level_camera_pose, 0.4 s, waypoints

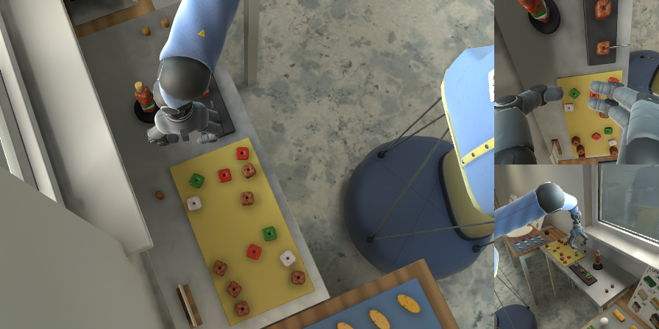R -134 1200 415, 0 100 1, 98 0 19, 41, tips 0 -33 158, 15 31 160, -15 30 160. Base. Camera 1342, 0 96 28, 100 0 0
R466800354500600501598500519041t500500500i500500500m500500500 B500500500

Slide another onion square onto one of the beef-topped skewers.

R468823321500600500596500530041t500501501
